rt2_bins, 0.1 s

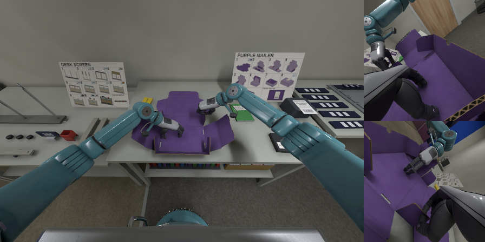R 621 -118 64, 28 4 -96, 8 99 7, 0, tips 17 33 108, 20 46 106, 6 44 64. L 503 51 17, 0 -1 -100, -15 99 -1, 60, tips 16 -9 124, 21 -82 125, 4 -84 125. Base. Head 0 50. Camera 150 0 560, 64 0 -76, 0 -100 0

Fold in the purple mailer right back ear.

0 120 128 130 128 129 128 255 128 128 128 128 128 128 128 128 128 128 128 128 128 128 128 101 128 128 128 128 128 128 128 128 128 128 128 128 128 128
